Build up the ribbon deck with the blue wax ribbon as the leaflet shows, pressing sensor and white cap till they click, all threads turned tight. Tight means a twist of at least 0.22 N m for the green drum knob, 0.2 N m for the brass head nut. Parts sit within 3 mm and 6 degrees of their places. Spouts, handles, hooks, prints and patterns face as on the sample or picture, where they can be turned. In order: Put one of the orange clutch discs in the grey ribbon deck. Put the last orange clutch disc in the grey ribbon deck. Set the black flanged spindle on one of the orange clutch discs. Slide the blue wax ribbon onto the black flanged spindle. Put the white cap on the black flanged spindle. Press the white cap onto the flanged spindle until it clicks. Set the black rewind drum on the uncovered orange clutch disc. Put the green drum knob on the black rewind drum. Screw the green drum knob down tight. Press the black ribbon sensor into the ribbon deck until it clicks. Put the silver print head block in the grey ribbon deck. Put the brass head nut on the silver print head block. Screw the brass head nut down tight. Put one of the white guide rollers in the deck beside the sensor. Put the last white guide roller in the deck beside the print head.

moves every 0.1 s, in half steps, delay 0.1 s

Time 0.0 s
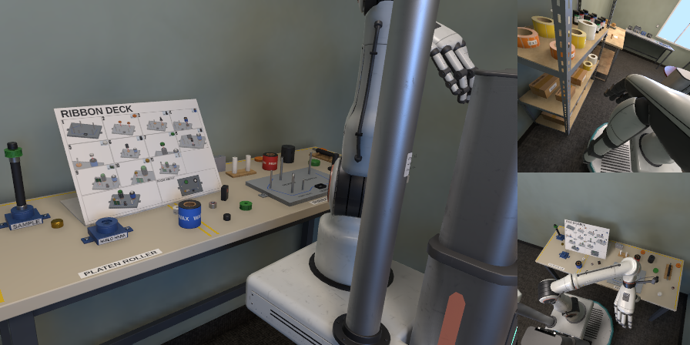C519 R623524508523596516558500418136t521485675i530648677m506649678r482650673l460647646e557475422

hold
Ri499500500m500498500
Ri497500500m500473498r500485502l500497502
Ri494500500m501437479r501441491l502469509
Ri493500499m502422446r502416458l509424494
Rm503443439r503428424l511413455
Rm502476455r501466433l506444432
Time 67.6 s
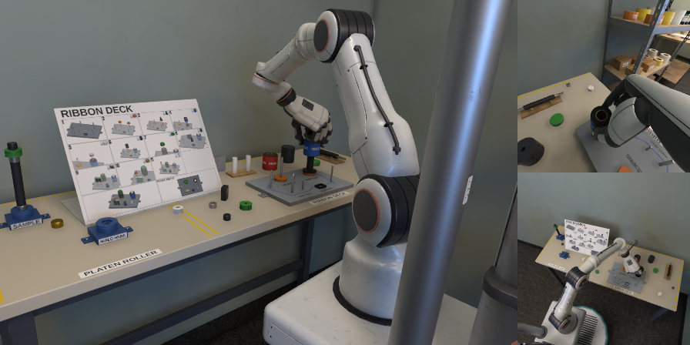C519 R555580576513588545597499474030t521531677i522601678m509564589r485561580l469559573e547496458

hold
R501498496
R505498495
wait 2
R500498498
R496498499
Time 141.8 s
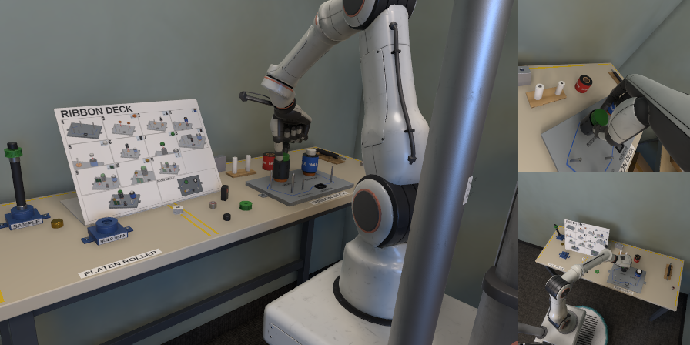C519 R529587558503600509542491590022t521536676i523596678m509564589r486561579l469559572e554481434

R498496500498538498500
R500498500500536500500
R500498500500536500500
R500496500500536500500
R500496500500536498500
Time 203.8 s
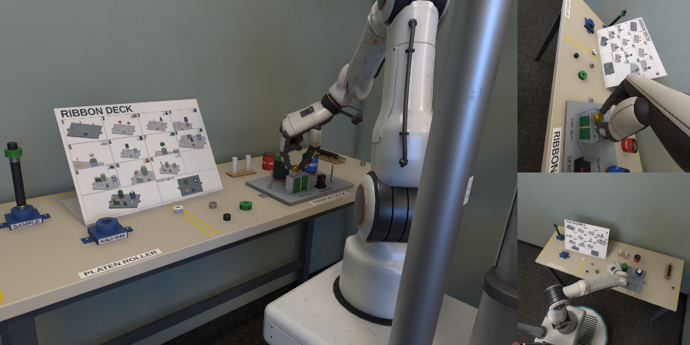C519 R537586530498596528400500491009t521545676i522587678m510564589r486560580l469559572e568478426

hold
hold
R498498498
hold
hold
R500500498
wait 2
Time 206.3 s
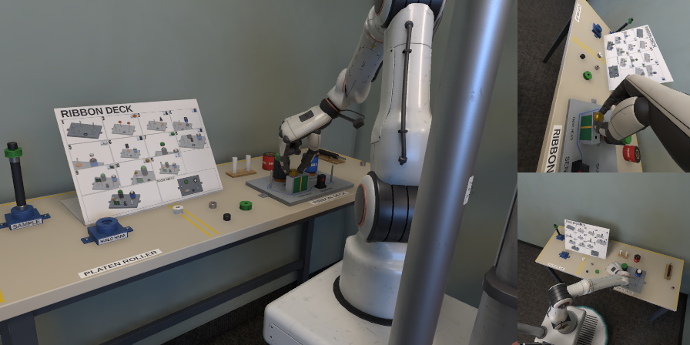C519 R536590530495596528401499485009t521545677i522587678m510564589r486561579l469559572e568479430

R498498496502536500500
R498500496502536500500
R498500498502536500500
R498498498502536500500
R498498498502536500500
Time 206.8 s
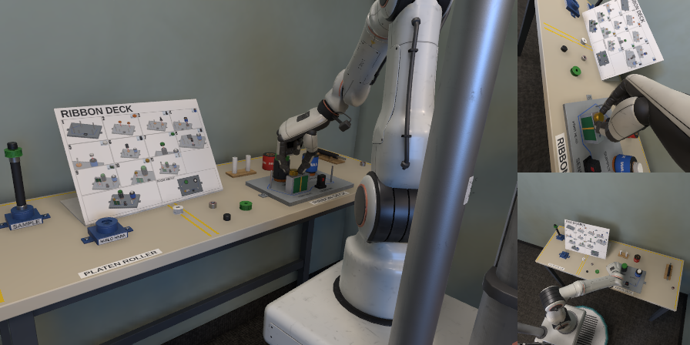C519 R536590530505596528402500519009t521545677i522587678m510564589r486561579l469559572e567476420

R498498498500536500500
R496498499500536500500
R496498499502538500500
R498500498502538500500
R498500498502536500500
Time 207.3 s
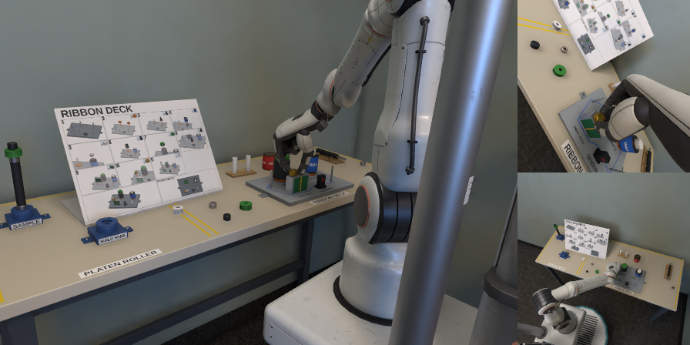C519 R536590530515596524414500552009t521545676i522587678m510564589r486561579l469559572e566475412

R498500498502534500500
R498498498502534500500
R498498500502522500500
hold
hold
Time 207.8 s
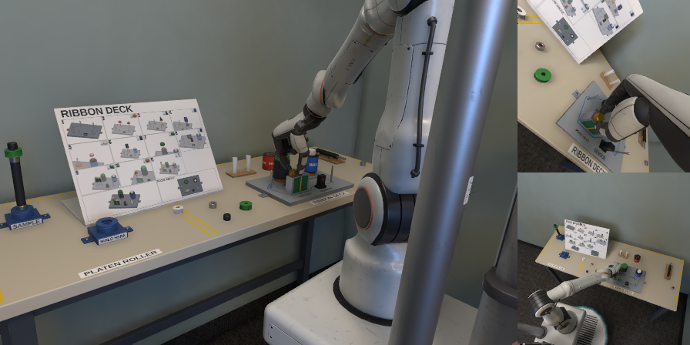C519 R536590530520596520429500570009t521545676i522587678m510564589r486561579l469559572e566475409

Rt503513497i502487496
Rt502509498i501492498
Rt501503499i501497499
Rt500500499i500501500
R500500498t500499500i500501500
Rt500499500i499502500
Rt500498500i499502500
Rt500495500i499505500m500499502r500499501l500499501
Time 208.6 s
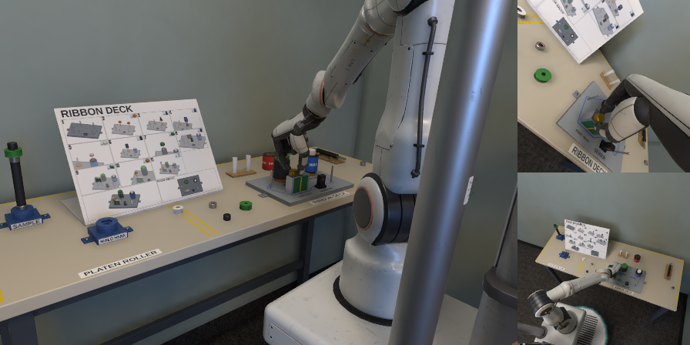C519 R535590530520596521428500570013t520543677i522589678m510564589r486561579l469559572e566475409

Rt501492500i500508500m500497505r500498506l501498505
Rt501494500m500496508r500498505
Rm499499510r500498509l501498508
Rm499500506r500500506
Rm500500504r499500505l500500504
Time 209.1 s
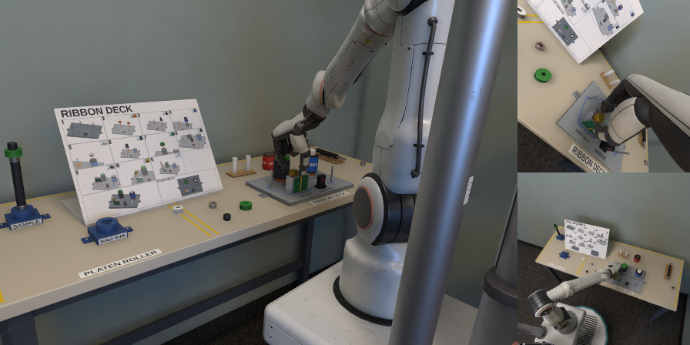C519 R535590530520596521428500570022t521536676i522598678m509561600r486558589l469556581e566475409

R502498498m500500503r500500503l501500502
R511500489m500500503r500500503l501500502
R520502481m500501503r500499502l501500502
R525502489496498502500m500501503r500499502l500500502
R527502503495498505500
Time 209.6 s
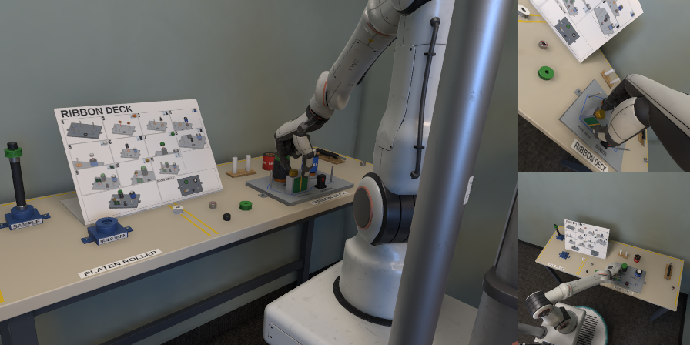C519 R539590527519596520428500569025t521535676i521602679m509561604r486558593l470556584e567475406

R531502506495498505500i500494499
R530502498494496503500i500492498
R527500489494496503500i500491498
R520500481495498505500i501489498
R511500474493498505500i502488498
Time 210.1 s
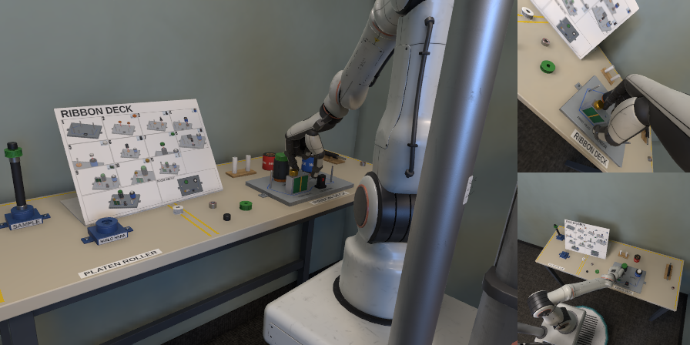C519 R545590527514597517427499568025t521535676i520603678m509561605r486557593l469556585e567475408

R502502469493496505500i502488498
R490504469493494505500i502492499
R483502474492494503500i501498500
R480500484492496503500i500502501
R477500495495496505500i499505501
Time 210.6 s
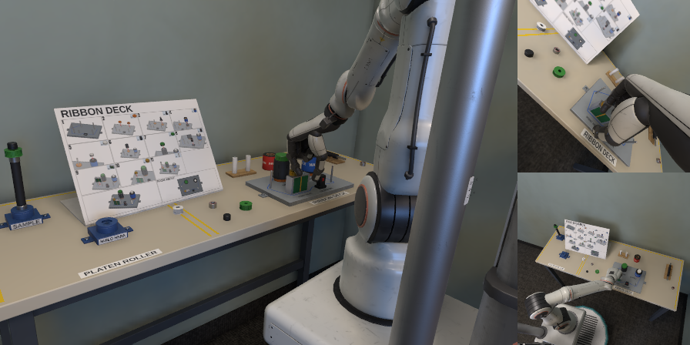C519 R543590521510599512424500565019t521535676i522591677m509561605r486557593l469556585e567475405

R476500503495496505500i499506501
R479500511493498505500i499508501
R484500520493498505500i498510502
R493500527495498505500i498510502
R502498532497498504500i497512502
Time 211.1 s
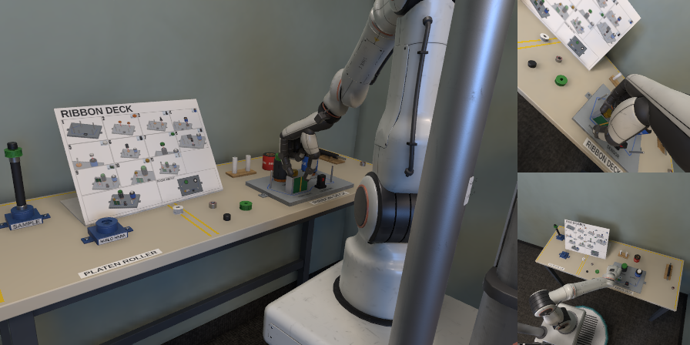C519 R537590523505600506422500563021t521535676i523594677m509561605r486557593l469556585e566475412

R512500535497498504500
R522500528497498504500i498503500
R527500519497498504500i499499500
R528498511495498505500i500497500
R526498501494498503500i500495499
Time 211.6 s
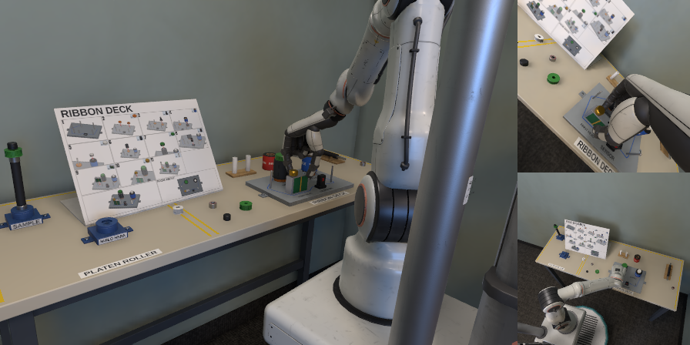C519 R542590529501600501421500561027t521535676i520605679m509561605r486557593l469556585e567476421

R523500491496498502500i501493499
R520500483498498500500i501492499
R511500474500496500500i502490499
R502500469500496500500i502489499
R492502465498494500500i502488498
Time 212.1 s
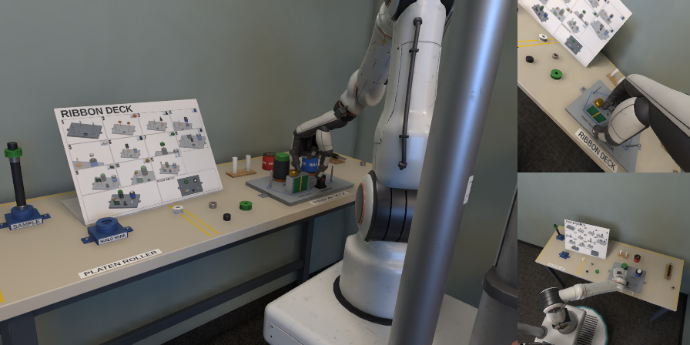C519 R547590526500600501420499560023t521535676i521597678m509561605r486557593l469556585e568476419

R482502468i502494499
R475500479i501499500
R474500489500496498500i500502501
R476500499500494500500i499504501
R477500507i499506501
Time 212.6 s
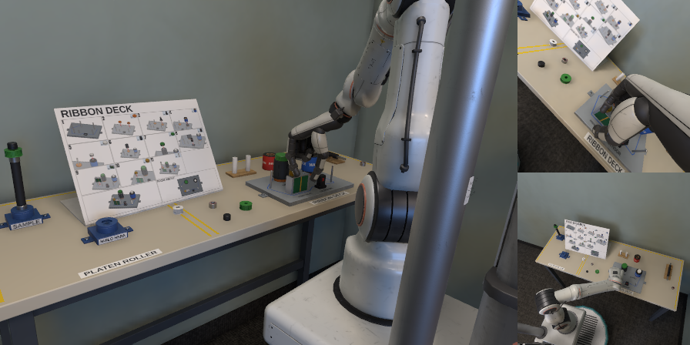C519 R541591522500600500417500556018t521535676i523589677m509561605r486557593l469556585e567476416

R480498517500496500500i499509501
R487498524i498511502
R498498529500498500500i498512502
R508498533i497511502
R518498530502498500500
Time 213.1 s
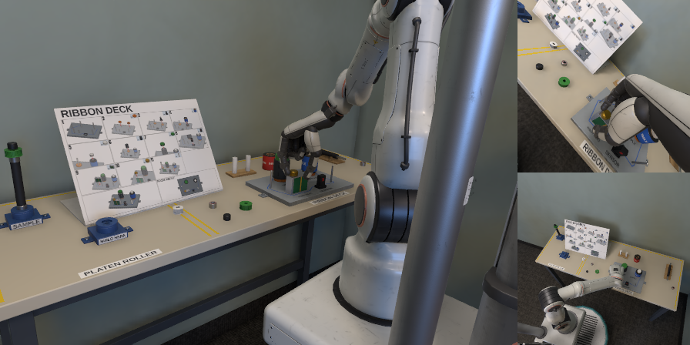C519 R538590527500600500416500554025t521535676i522603679m509561605r486557593l469556585e567477423

R521500522
R515498510i499497499
Ri499495499
R502498498500500500500i500494499
Ri500493499
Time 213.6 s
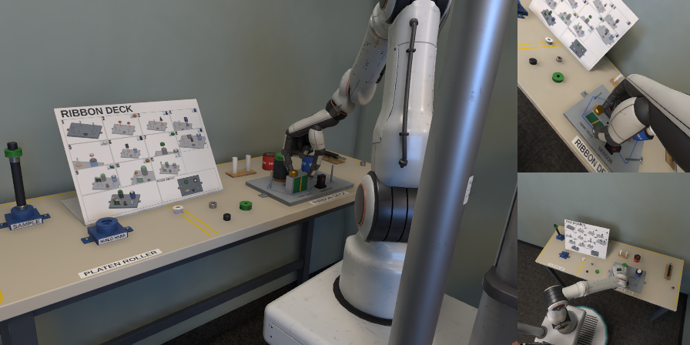C519 R541591530500600500415500553026t521535676i520603679m509561605r486557593l469556585e568477425

Ri501492499
R502498498i501492499
R510498499500498500500i502491499
R522498497i502490499
R527500491500496500500i502489498
R522500483i502488498
R513500474500496500500i502488498
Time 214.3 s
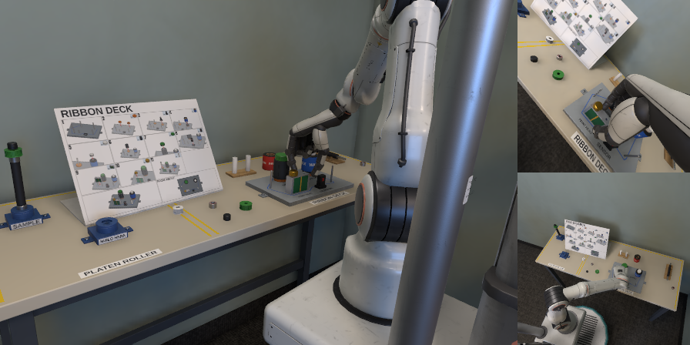C519 R546590530500600500414500552024t521535676i520601678m509561605r486557593l469556585e569477425

R506500467i502490499
R496500468498496500500
R489502475498496500500i500501500
R482500482500496498500i499506501
R478500487500496498500i499507501
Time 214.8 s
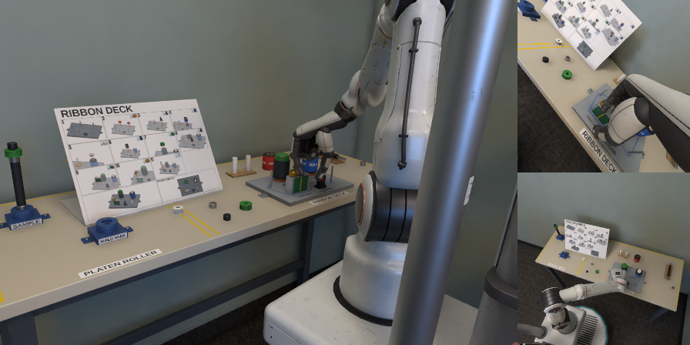C519 R545591523500600500413500550019t521535676i522590677m509561605r486557593l469556585e568476420

R475498495500496500500i499509501
R474498505i498510501
R478498517500496500500i498511502
R487498524i498512502
R496498529500498502500i498510502
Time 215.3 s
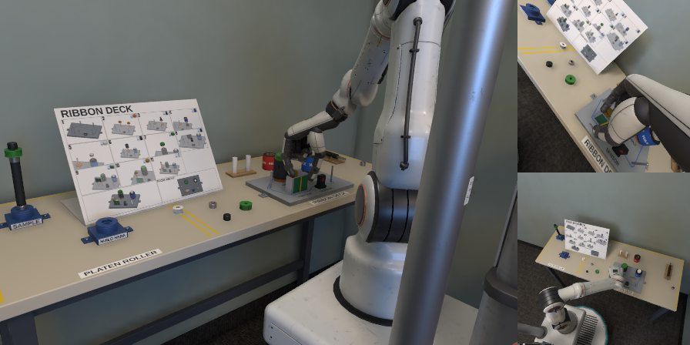C519 R539591523501600500411501546021t521535676i522595678m509562605r486557593l469556585e567477423

R504498534500498502500i498506501
R512500529
R519500520502498500500i499498499
R524498511i499496499
R525498505500498500500i500495499
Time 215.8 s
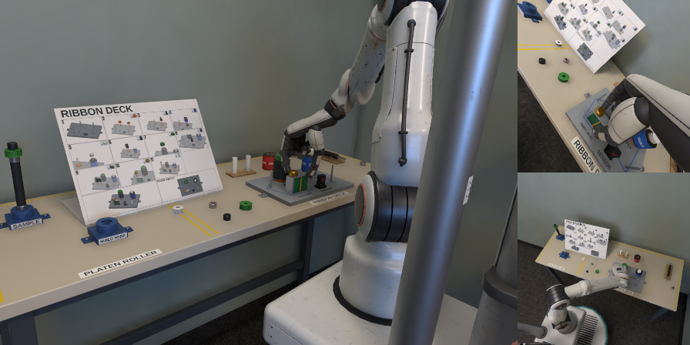C519 R542591531500600500410500544027t521535676i520605679m509562605r486557593l469556585e568478429

R526498497500498500500i501493499
R523500487500496500500i501491499
R515500478i501491499
R506500471500496500500i502489499
R496500466i502491499
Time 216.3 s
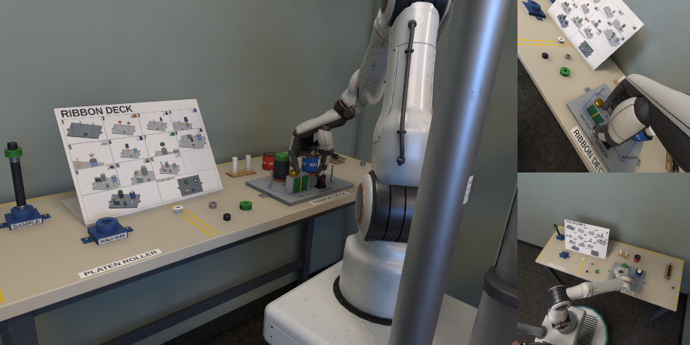C519 R548590529500600501410499543023t521535676i520599678m509561605r486557593l469556585e569478427

R488502467498494500500
R481500474
R478500483498496498500i500503501
R475500493498496498500i499505501
R474500501500496500500i499507501
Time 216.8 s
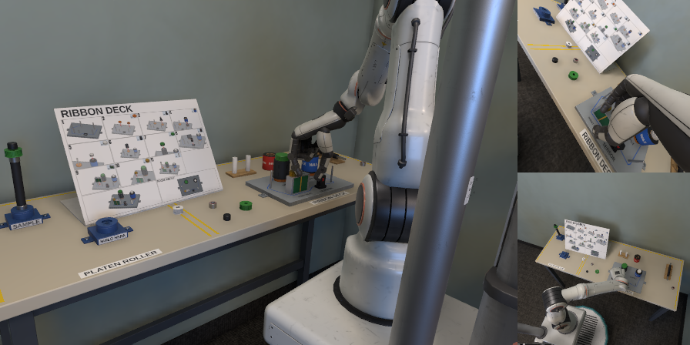C519 R544590523500600500408500539019t521535676i523590677m509561605r486557593l469556585e568477424

R477498513500496502500i498509501
R480498521i498511502
R490498530502498500500i497513502
R500498534502498500500i497513502
R512500533i498505500
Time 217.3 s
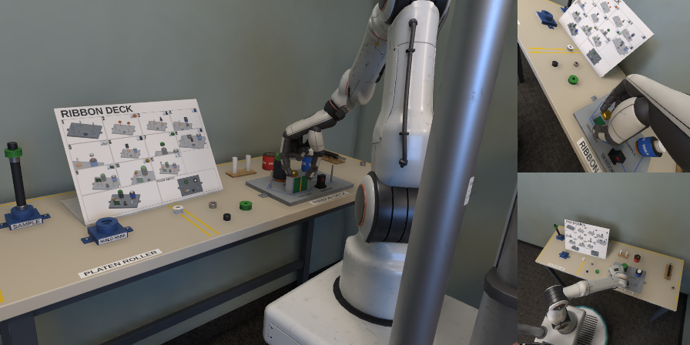C519 R539591527500600500407500536025t521535676i521602679m509561605r486557593l469556585e568478429

R517500524500498500500i499500500
R522498515i499497500
R521498507500498502500i500495500
R490500499494500513500i500494499
R455504494487500522500i501492499
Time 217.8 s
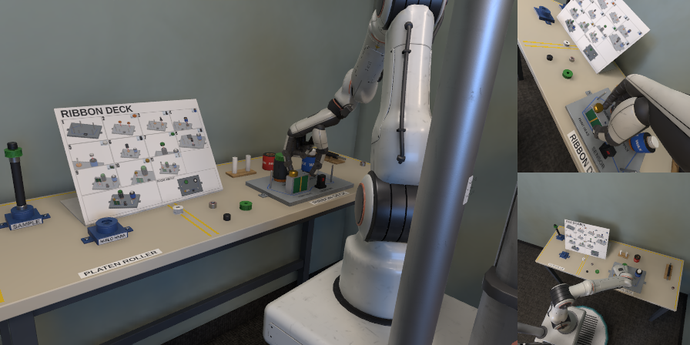C519 R543591532498600499406499534026t521535676i520605679m509561605r486557593l469556585e569480435

R459504493490500517500i501493499
Ri501496500
Ri500499500
R500498498
Rt500501500i500497500
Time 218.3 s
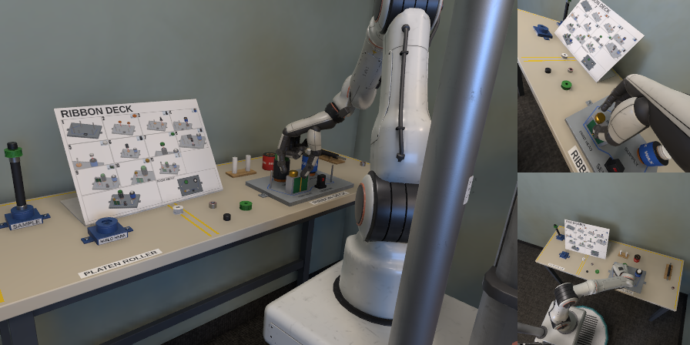C519 R536591531488599493407491535023t521535676i521598678m509561605r486557593l469556585e569481437

Rt500504500i500494500
Ri500494500
Rt500504500i500494500
Rt500504500i500494500
Rt500504500i501493500
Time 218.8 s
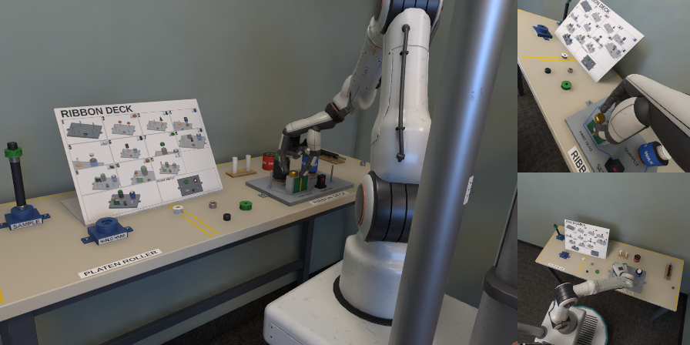C519 R536591531488599493407491535014t521540676i521590679m509561605r486557593l469556585e569481437

Rt500504500i501493500
Rt500504500i501496500
Rt500499500i500497499
Rt500505499i501492498m500500499r500500499l501500499
Rt501510497i502487496m500500496r500500496l501500496
Rt501515496i502483495m500499495
Rm500500495r500500496l501501496
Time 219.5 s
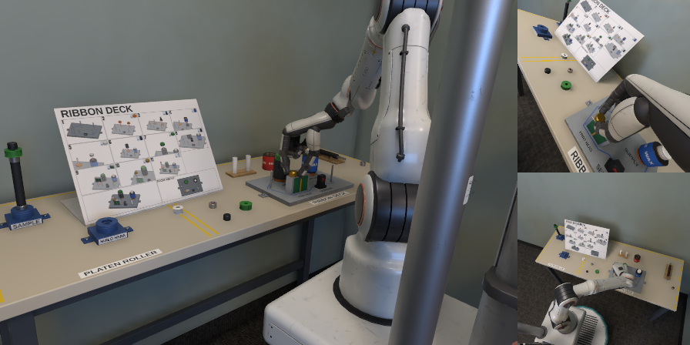C519 R536591531488599493407491535008t522544676i522585679m509561602r486557590l470556581e569481438

Rt501514496i503483494m500500495r500500496l501501496
Rm500500495r500500496
Rm500500496r500501496l500501497
Rm500500496r500501496l500501497
R502498498500502500500t502518495i503480493m500500496r499501496l500501497
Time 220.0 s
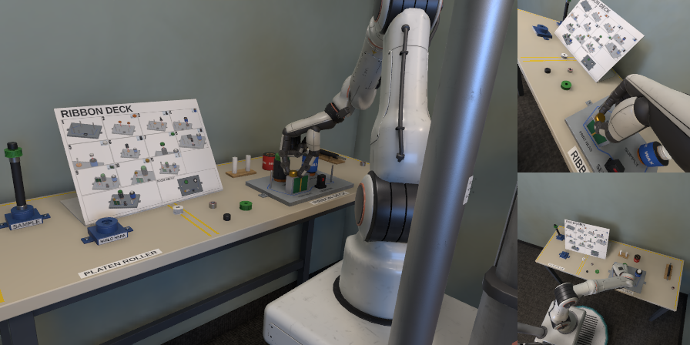C519 R536591531488599493407491535008t521544676i523585678m509562595r486558584l470558576e569481438

R502498498500514500500t503532489i505466486m500501497r499501497
R501498496500526500500t505546480i509453476m500501497r499502498l500501498
R501496496500534500500t506546480i507452475m500502498r500502498
R499496494500536500500t510545480m500501498l500501498
R502496498502536500500t513545480m500501498r500502498
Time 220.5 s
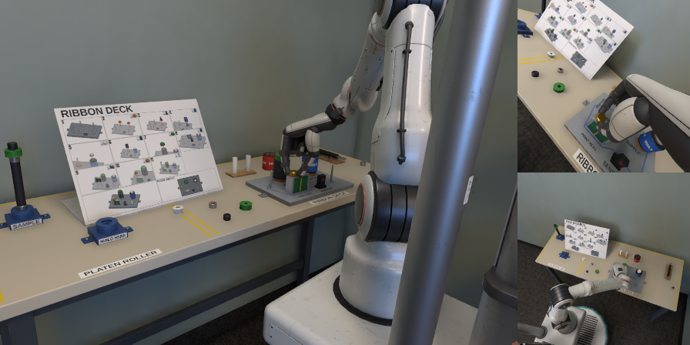C519 R536592530487599495417492556006t517546676i523584678m510564591r486560581l469559573e568479430

R502496500502536502500
R502496498502536502500
R501496496502536500500
R499496496502536500500
R499496496502536500500
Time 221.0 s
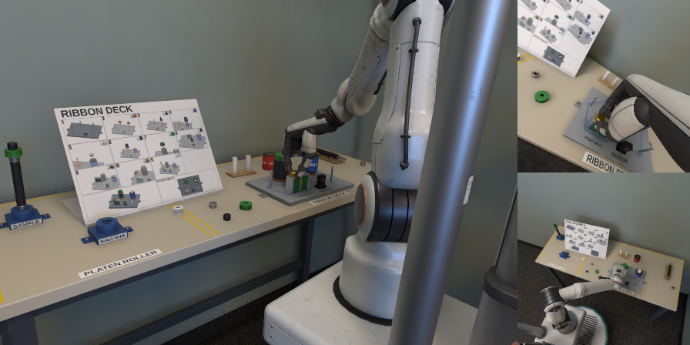C519 R536592530486599500441492580007t521546676i522585678m510564589r486561580l469560572e567476419

R499496496502536500500
R498496496502534500500
R498496496500534500500
R499496496500534500500
R500496498502522500500
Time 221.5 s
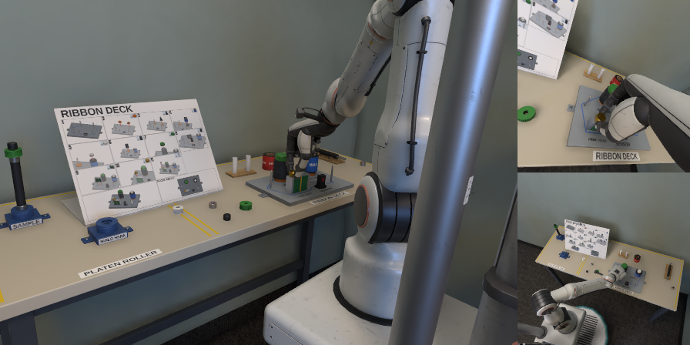C519 R536592530487599504471492595007t520546676i522585678m510564589r486561580l469560572e566475411

hold
R500496498
hold
Rt508537485i507461482
R500494498t503515496i502484495
Rt500499500i500501500
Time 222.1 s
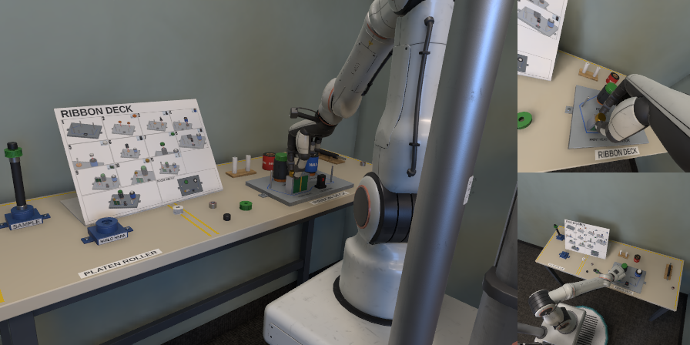C519 R536592530487599505473491596007t520546676i523585679m510564589r486561580l469560572e566475410

Rt500499500i499501500
Rt500499500i500501500
Rt501499499i500501499
Rt501496500i500505499m500499502r500499501l500499501
Rt502490500i499511499m500497505r500496504l501497504
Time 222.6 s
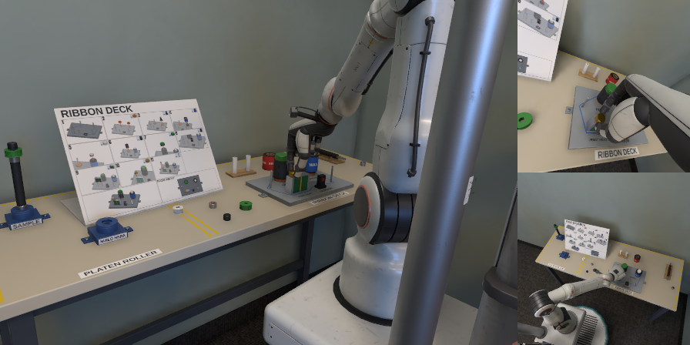C519 R536591530487599506473491596012t519543676i522588679m510564589r486561580l469560572e566475409

Rt501492501m500499505r500497509l501496506
R500500500500488498500t501496501i499505500m499499510r500500507l501498507
R500500500500472498500m499500509r500499505
R500500502500464500500t501501500m499500508r500500503l501500503
R502500502500464502500i500498500m500500503r500500503l501500502
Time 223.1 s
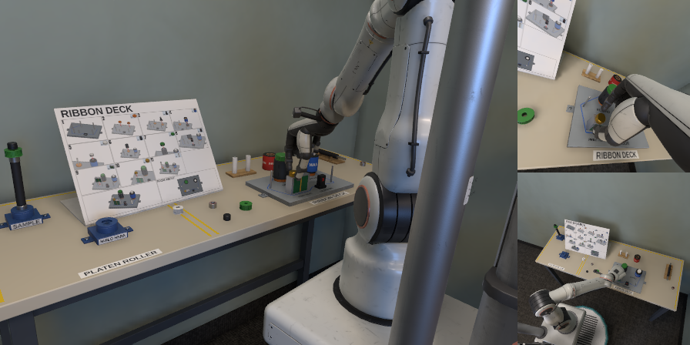C519 R536591530488599504457492590023t521535677i521599678m509561602r486557589l469556581e566475413

R500498502500464502500m500500503r500500503l500500502
R500498500500464500500m500501503r500500503l500500503
R502500500498466500500i500499500m500501503
R502500500498466500500r500499502
R500500500498466500500
